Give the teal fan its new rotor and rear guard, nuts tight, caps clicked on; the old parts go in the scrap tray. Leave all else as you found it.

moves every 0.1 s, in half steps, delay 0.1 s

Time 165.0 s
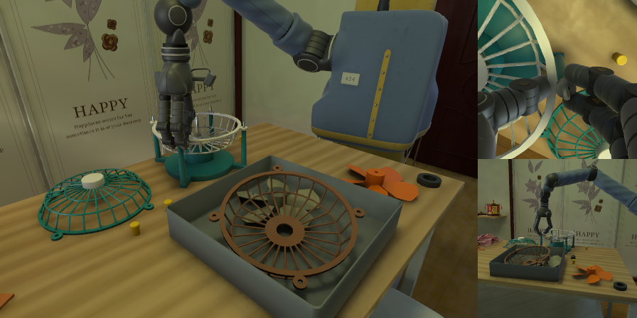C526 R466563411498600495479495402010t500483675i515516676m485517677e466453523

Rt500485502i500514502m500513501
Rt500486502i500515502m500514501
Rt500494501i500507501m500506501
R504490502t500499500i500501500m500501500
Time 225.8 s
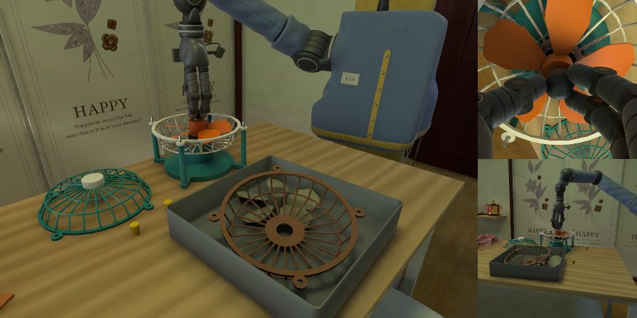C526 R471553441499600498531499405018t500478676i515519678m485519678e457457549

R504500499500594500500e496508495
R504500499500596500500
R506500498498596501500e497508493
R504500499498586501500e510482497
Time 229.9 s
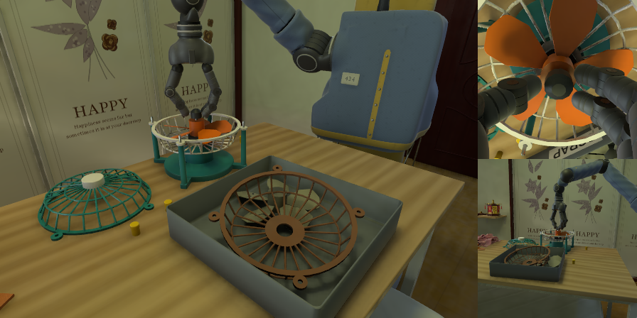C526 R471553440500600500596500526031t500473676i515526678m485526678e472437548

R504496499500396500500e522478492
R503496500500398500500
R503496500500400500500
R504498499500400500500e505496496
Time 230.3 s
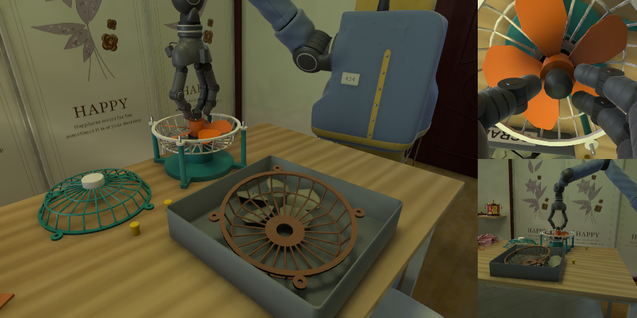C526 R471553440500600500553500585031t500473676i515526678m485526678e477431546

R504498499500400500500e496504498
R503498500500400500500
R503496500500400500500e497504500
R506496501500400500500e493506501
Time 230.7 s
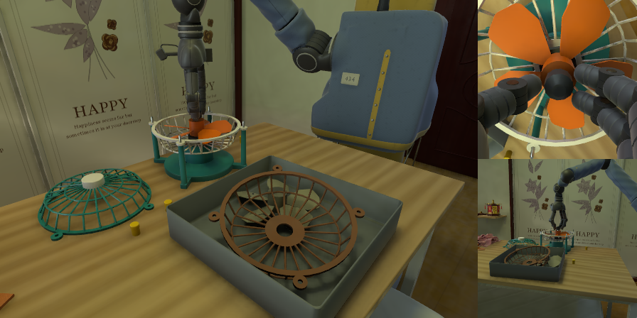C526 R471553440500600500484499599031t500473676i515526678m485526678e479430546

R506496501500402500500t500504501i500495500m500494500e493506501
R504498502500402500500e496504498
R503498500500402500500t500504500i500495500m500494500e494508499
R503496500500412500500t500506500i500495500m500494500e477524503
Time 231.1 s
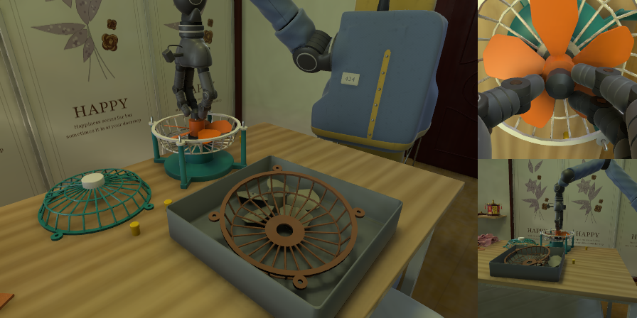C526 R472553440499600500423499564024t500476677i515522678m485522679e479430546

R503496500500428500500t500506500i500499500m500499500e458542505
R503498500500456500500t500505498i500496498m500495498
R503498500500482500500t500510496i500491497m500490496
Rt500516493i500488496m500487495e503496495
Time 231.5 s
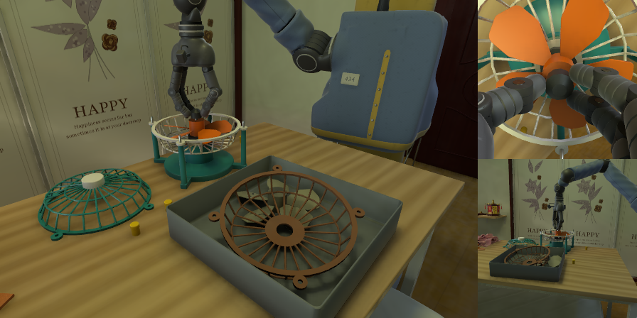C526 R472553440499600500403500526021t500477677i515520678m485520679e474435547

R503496500500504500500
R503496500500526500500t500516494i500488496m500486495
R502496499500552500500
R502496499500576500500t500512496i500492498m500490497
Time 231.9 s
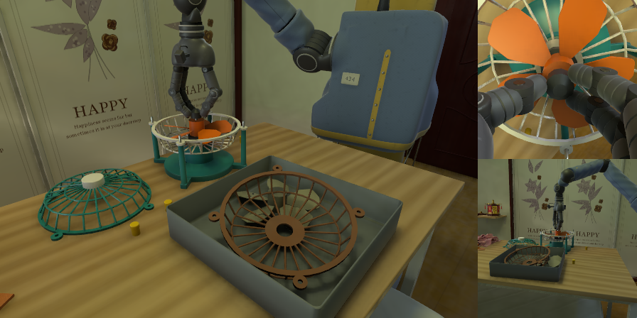C526 R472553440499600500407500537019t500478677i515519678m485520678e474435547

R502496499500590500500e482522499
R502496499500598500500t500514495i500491497m500488496
R503496500500602500500t500515494i500489496m500487495
R501498502498602501500t500516494m500486495e477526500
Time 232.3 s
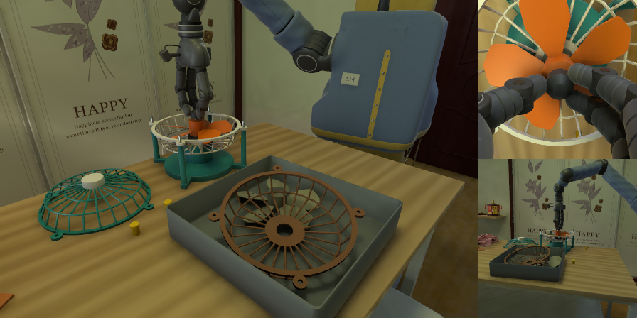C526 R472553440500600500448500586019t500478677i515520678m485520678e471439547

R501496502498600501500
R501496502500600500500
R501496502500602500500e482524497
R501496502500602500500
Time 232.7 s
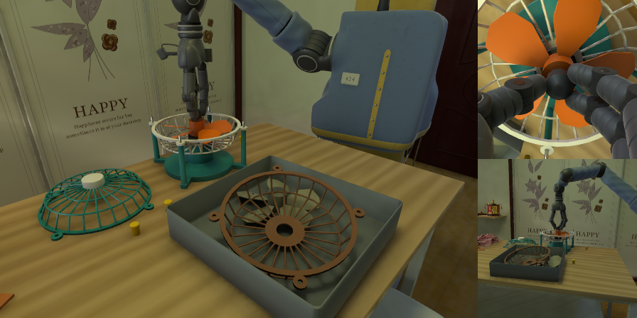C526 R471553440500600500518500598019t500478677i515519678m485519678e466444548

R504496502500600500500e486520498
R503496503500600500500
R503496503501602502500
R504496502500602500500e485522497
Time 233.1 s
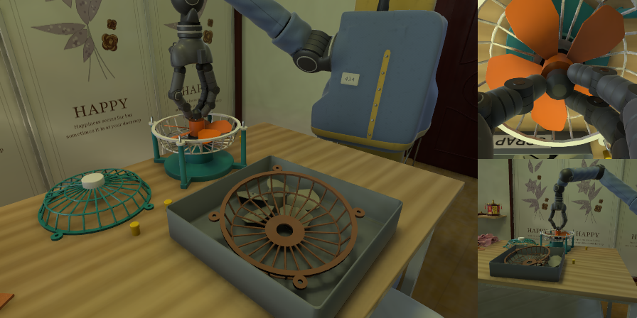C526 R471553440500600500579500561019t500478677i515519678m485519678e463447548

R504496502500600500500
R504496502498600501500e487518500
R504496502498600501500
R504496502500602500500
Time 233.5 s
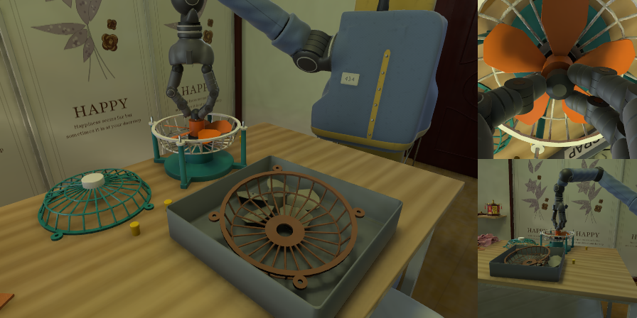C526 R471553440499600500600500493019t500478677i515519678m485519678e461451548

R504496502500602500500e487520497
R506496501500600500500
R506496501500600500500e490516498
R506496501500600500500
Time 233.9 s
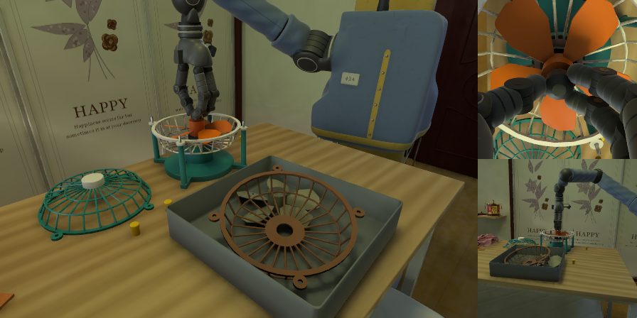C526 R471553441500600500570500429019t500478677i515519678m485519678e458455548

R506496501500600500500e490516498
R506496501500598500500
R507496499498594501500e503496500
R506496498498596501500e510486500
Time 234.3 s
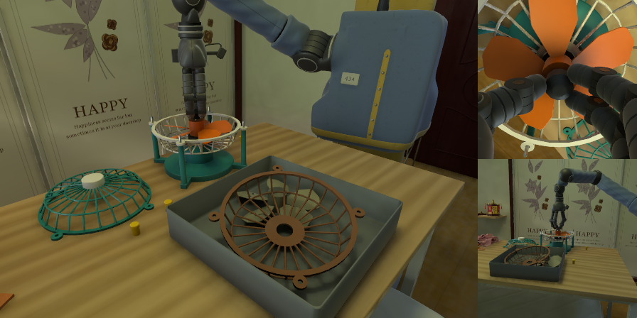C526 R471554441500600500507500400019t500478677i515519678m485519678e457458548

R506496498500598500500
R504496499500594500500e500500497
R504496499500582500500e516474500
R504496499500562500500t500510496i500494498m500492497e520470502
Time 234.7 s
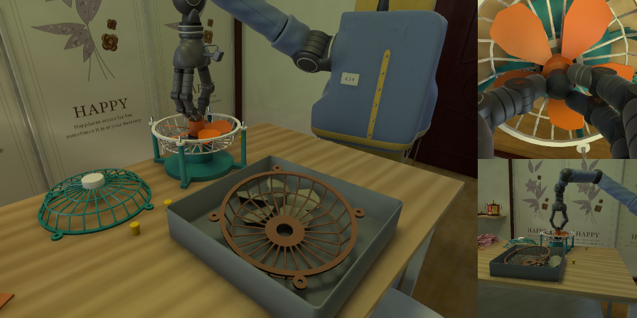C526 R472554441500600500443500418019t500478677i515519678m485519678e458456548

R504496499500534500500t500502500i500499500m500499500
Rt500499500i500501500m500501500
Rt500497500i500502500m500502500
Rt500496500i500503500m500503500
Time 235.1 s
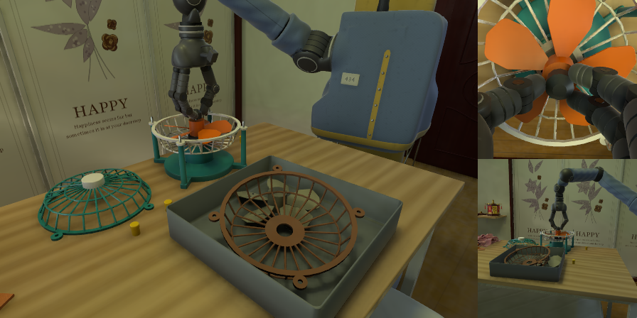C526 R472553441500600500426500433022t500476677i515520678m485521679e461451548

R503496500t500495500i500505500m500505500
R503496500t500497499m500505499
Rm500503499
hold
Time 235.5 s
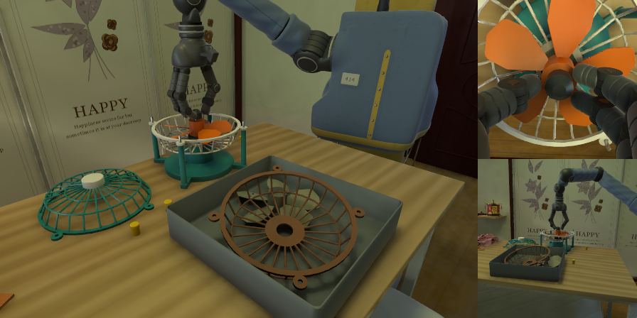C526 R472553440500600500427500432031t500472677i515525678m485526678e461451548

R503498500498488501500i500501500
R501498502498462501500
R503498503500436500500e513480503
R503496503500414500500e521468501
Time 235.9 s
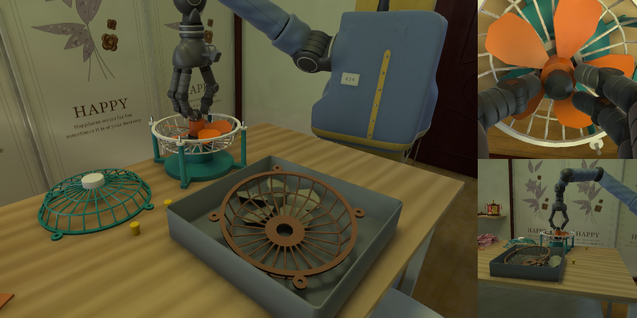C526 R472554440500600499440499420032t500472676i515526678m485527678e461451548

R503496500500404500500
R501498502500400500500e512484498
R500498503500400500500
R501496502500398500500e514482499
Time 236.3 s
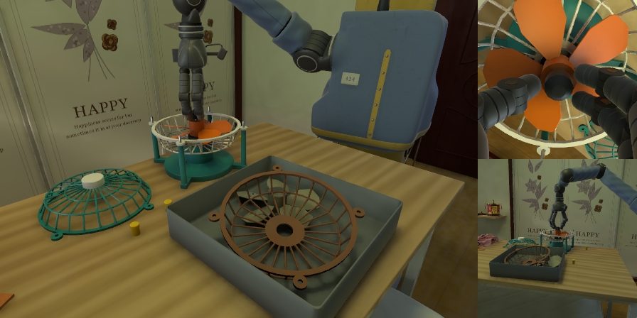C526 R472554441500600500504500400032t500472676i515526678m485527678e465446549

R501496502501398502500
R502496499501398502500e516482495
R502498499500400500500
R502498499500400500500e516482497
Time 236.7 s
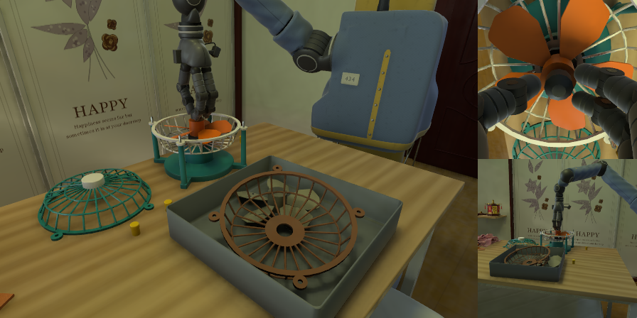C526 R471554441499600500570500428032t500472676i515526678m485527678e468441548

R500496500500400500500
R503496500500398500500e519478495
R503496500500398500500
R504496499500400500500e521480494
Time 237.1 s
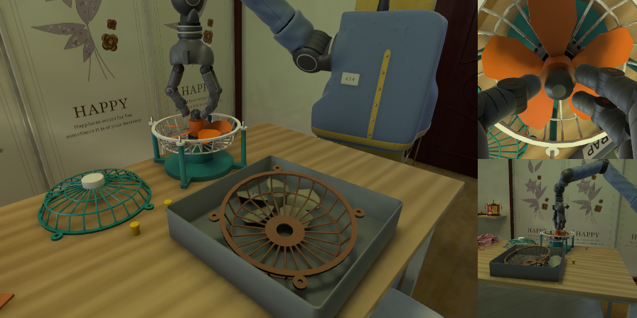C526 R471554440500600500600500493032t500472676i515526678m485527678e472437548

R503498497500400500500
R502498499500400500500e522480492
R502496499498400501500
R504496499498398501500e506494498
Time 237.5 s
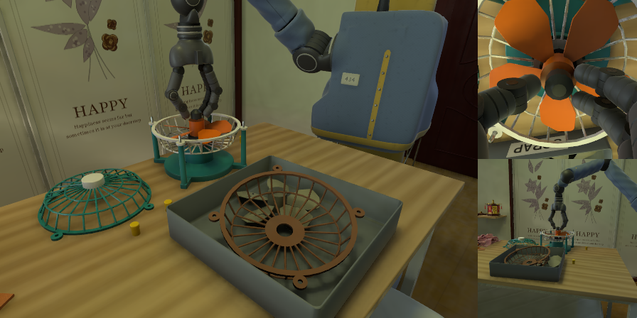C526 R471554440500600500579500561032t500472676i515526678m485527678e477432547

R506496501500398500500e495504497
R503498500500400500500e495506497
R503498500500400500500e496504495
R504496499500398500500e497504497
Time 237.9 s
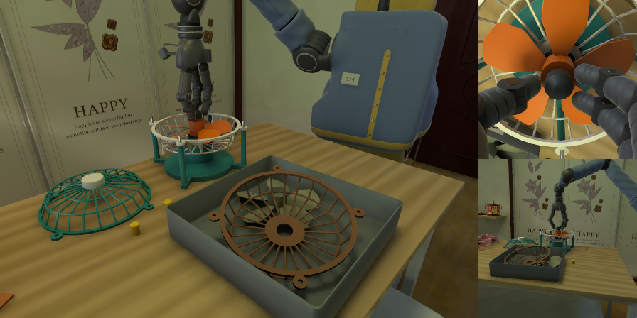C526 R471554440500600500519500598032t500472676i515526678m485527678e478431547

R506496501500398500500e497504497
R504498502500400500500e496504498
R504496502500400500500e496504498
R503496500500400500500t500504500i500495500m500496500e496504498
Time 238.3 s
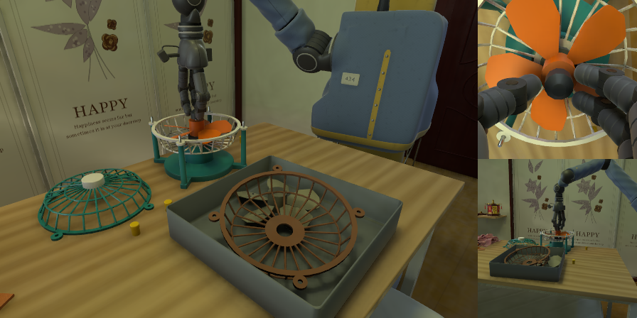C526 R472554440500600500449500586032t500472676i515526678m485527678e478430546

R506498501500400500500e496504498
R504498502500400500500t500504500i500495500m500496500e494506499
R504496502500412500500t500504500i500495500m500496500e474524503
R503496500500430500500t500504500i500495500m500496500e457544507
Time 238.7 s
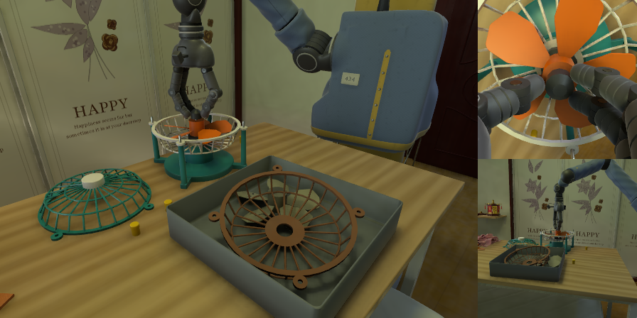C526 R472554440500600500405500531024t500476676i515522678m485523678e478430546

R503498500500458500500t500499500i500499499m500495500e457544504
R503498500500482500500t500504499i500496498m500497499e470532501
Rt500510496i500492497m500494498e479524499
R504498499500504500500t500514495i500490497m500493497e482524499
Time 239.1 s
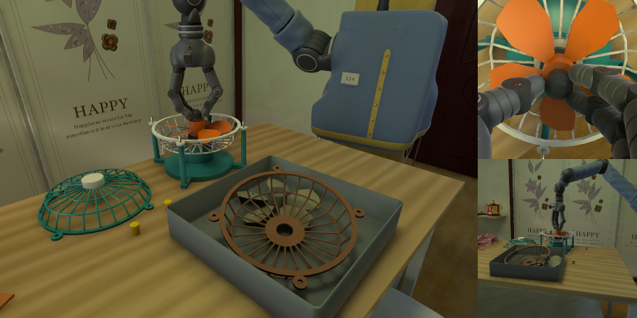C526 R472553440500600500400500505021t500477676i515520678m485520678e471437548

R503498500501524502500t500511496i500491497e483522498
R503496500500548500500t500509497i500493498m500494498e493508498
R502496499500574500500t500510496i500492497m500493497
R502496499498592501500t500511496m500492497e489514499
